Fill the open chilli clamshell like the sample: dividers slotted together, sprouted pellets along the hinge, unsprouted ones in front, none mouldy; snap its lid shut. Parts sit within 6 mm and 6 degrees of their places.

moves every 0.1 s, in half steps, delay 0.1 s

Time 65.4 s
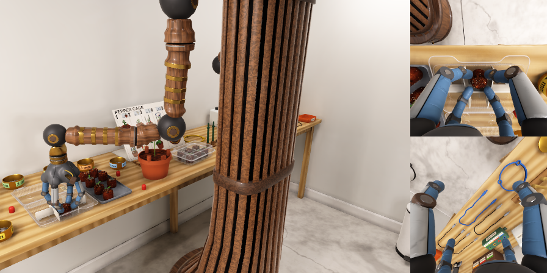C519 R616614745500600501432499573195t500390679i609500679m500609679r391500679e526549694 L369667509499600500502500400045t500532678i532500678m500467679r468500679e471592530

hold
hold
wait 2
L501478497
L506458504t500503500i503500500m500498500r498500500
L517452528
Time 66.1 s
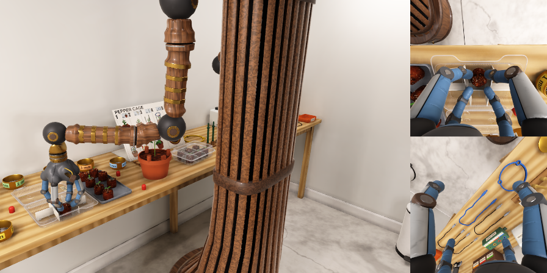C519 R616614745500600501432499573195t500390679i609500679m500609679r391500679e526549694 L369663509499600500502500400045t500532678i532500678m500467679r468500679e471592530

L531456555499498498500
L541474575
L549492585500498500500
L549500587500496500500
L549500587499496498500e548480571
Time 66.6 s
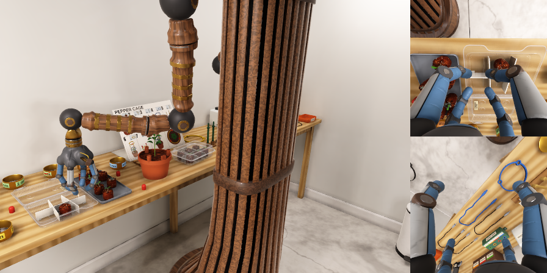C519 R616615745500600501432499573195t500390679i609500679m500609679r391500679e526549694 L379656527499600500504500400050t500535678i535500679m501465679r466500679e479590549

L546500584
L544502578499498498500
L534502560
L524500541502498499500
L513500519
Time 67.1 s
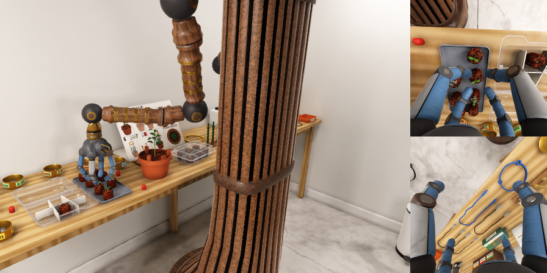C519 R616615745500600501432499573195t500390679i609500679m500609679r391500679e525549694 L390656548499600500506500400050t500535678i535500679m501465679r466500679e492584566

hold
hold
hold
L491516499500506500500
L485530501499510498500
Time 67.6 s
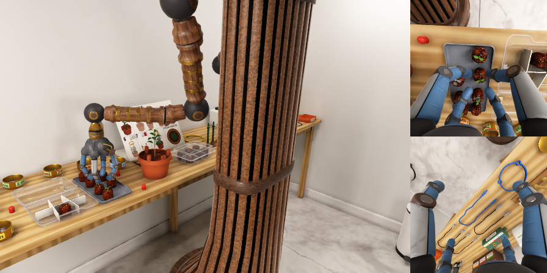C519 R616614745500600501432499573195t500390679i609500679m500609679r391500679e525549694 L391656549500600500506500400050t500535678i535500679m501465679r466500679e494583568

L489536499
L495536497500502500500
L497534499501502502500
L499528498t500498500i498500500m500504499r503500500
L501518497t500496500i496500500m500506499r505500500
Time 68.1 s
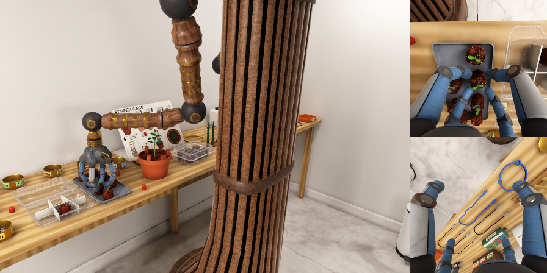C519 R616614745500600501432499573195t500390679i609500679m500609679r391500679e525549694 L389666550500600500501500400050t500535678i535500679m500465679r466500679e491585565

L501508497
Lt500496500i496500500m500505500r505500500
Lt500496500i496500500m499504500r505500500
Lt500501500i496500500m499499500r500500499
Lt500499499i498500499m499503499r504500498
Lt500495498i495500497m500507497r508500496
Lt500495498
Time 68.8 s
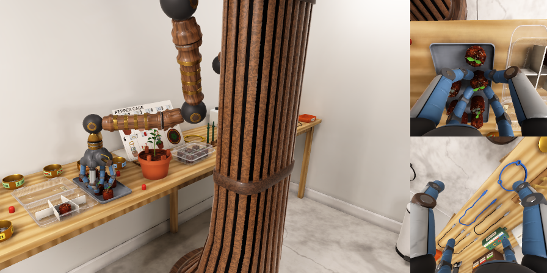C519 R616615745500600501432499573195t500390679i609500679m500609679r391500679e525549694 L389668550500600500501500400041t500531679i529500679m500471679r470500679e491585565

L499496498
L499476498e503502495
L499452496
L486432483
L471426469
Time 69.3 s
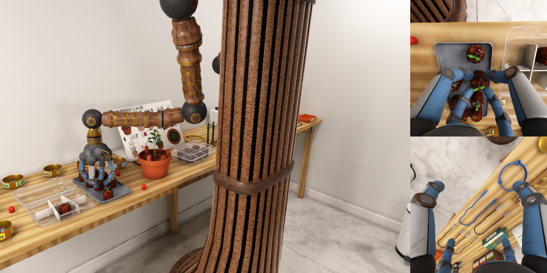C519 R616615745500600501432499573195t500390679i609500679m500609679r391500679e525549694 L388661550500600500501500400039t500530678i530500678m501471679r471500679e491585564

L448450450
L428482435
L429498431e429528397
L437500436e441522391
L445500446
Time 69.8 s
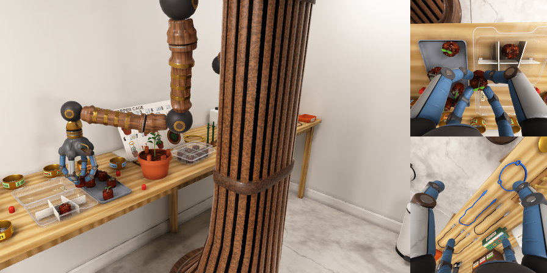C519 R616614745500600500432499573195t500390679i609500679m500609679r391500679e525549694 L373652536501600499501499400039t500530678i530500678m501471679r471500679e477590548

L455500453
L464502459
L465502463e461492393
L465502463e461488414
L467508469e465488438
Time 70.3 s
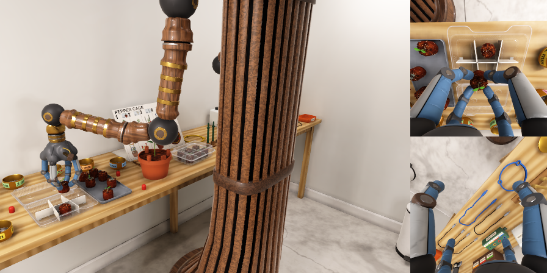C519 R616614745500600500432499573195t500390679i609500679m500609679r391500679e526549695 L361652525501600499501499400039t500530678i529500678m501471679r471500679e465592517

L475516475
L487510487r506501498
L498502494
hold
hold
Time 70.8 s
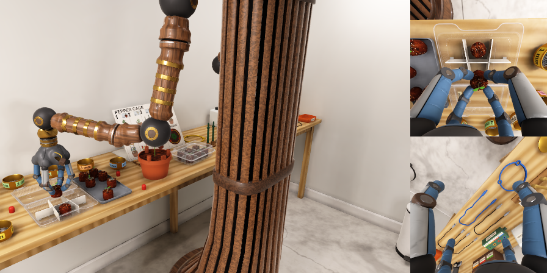C519 R616614745500600501432499573195t500390679i609500679m500609679r391500679e526549694 L357655521500600500501500400039t500530678i529500678m501471679r471500679e459590507

hold
L499502498
L499518498
L502534499
L504538501
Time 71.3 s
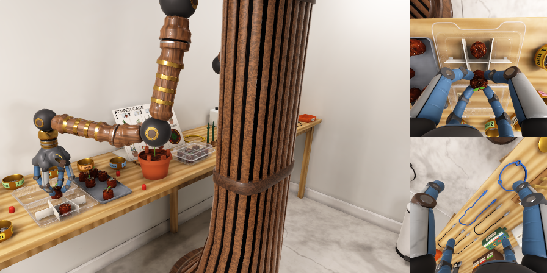C519 R616614745500600501432499573195t500390679i609500679m500609679r391500679e526549694 L356657521500600500501500400039t500530678i529500678m501471679r471500679e460590507

L506534504501498502500
L509526508
L512516511500500500500
L509508508
L502502499
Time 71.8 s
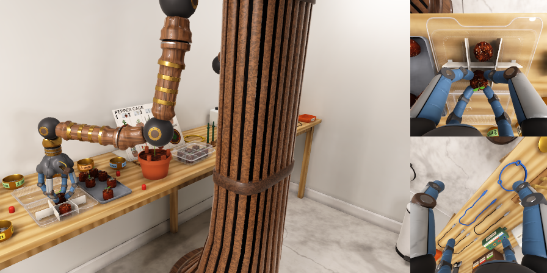C519 R616614745500600501432499573195t500390679i609500679m500609679r391500679e526549694 L358665523500600500502500400039t500530678i529500678m501471679r471500679e462591510

L494500489
L487500481
L484500478
L486498482
L492498488
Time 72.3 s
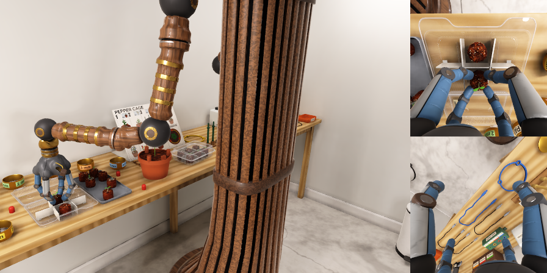C519 R616614745500600501432499573195t500390679i609500679m500609679r391500679e526549694 L355665520500600500502500400039t500530678i529500678m501471679r471500679e459590506

L499498496e496500501
L508498506e506504517
L515500514
L511500509
hold
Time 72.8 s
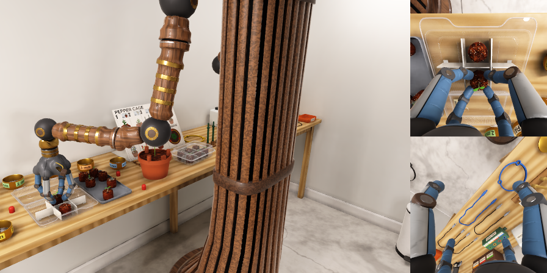C519 R616614745500600501432499573195t500390679i609500679m500609679r391500679e526549694 L356665521500600500502500400039t500530678i529500678m501471679r471500679e459590508

hold
hold
L501506496
L501510496t500497499i497499499m499505498r505500498
Lt500499500i499500500m500502500r502500500
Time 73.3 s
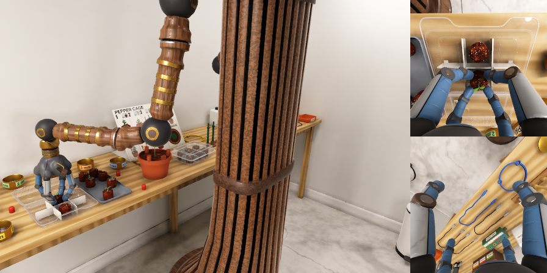C519 R616614745500600501432499573195t500390679i609500679m500609679r391500679e526549694 L356666521500600500502500400039t500530678i529500678m501471679r471500679e460590508

Lt500501500i501500500m500499500r499500500
Lt500501500i501500500m500499500r499500500
hold
Li501500500
hold
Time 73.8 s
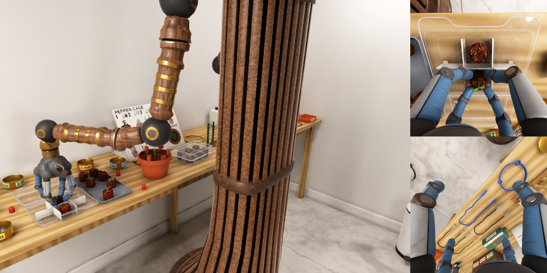C519 R616614745500600501432499573195t500390679i609500679m500609679r391500679e526549694 L356666521500600500502500400042t500532679i531500679m500470679r470500680e460590508

Lt500501500i501500500m500499500r499500500
Li501500500m500497500r497500500
Li501500500
Li501500500r498500499
hold
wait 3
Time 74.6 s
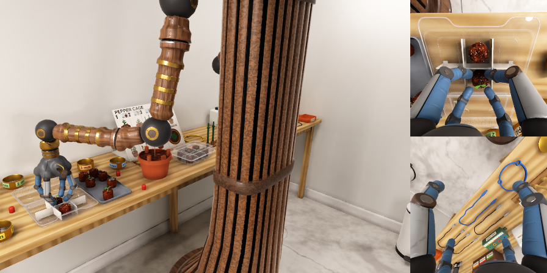C519 R616614745500600501432499573195t500390679i609500679m500609679r391500679e526549694 L356666521500600500502500400046t500533679i533500679m500467679r467500679e460590508

L503506497
L506512494t500497500i498500500m500503500r502500500
L505510496t500495500i496500500m500506500r504500500
Lt500495500i496500500r499500500
L502500499t500501500i496500500m500506500
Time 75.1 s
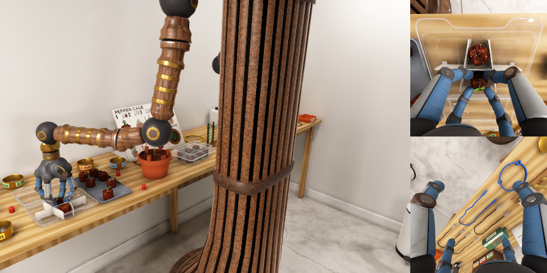C519 R616614745500600501432499573195t500390679i609500679m500609679r391500679e526549694 L357668520500600500502500400040t500530679i530500679m500470679r468500679e460590508

Lt500501499i495500500m500501499
Li498500500
Lt500494498i497500498m500506497r505500498
Lt500493498i496500497m500509497r507500498
Lm500508497r506500498
hold
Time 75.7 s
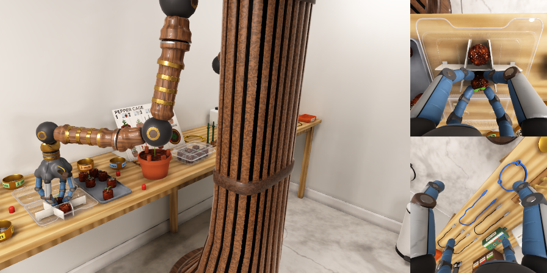C519 R616614745500600501432499573195t500390679i609500679m500609679r391500679e526549694 L357668520500600500502500400038t500530679i527500678m500472679r468500678e460590509

Lt500496499i497500499r503500499
Lm500506498
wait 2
L498498501
L496498501t500497499i498500499m500505498r502500499
Lt500499500i499500500m500502500r501500500
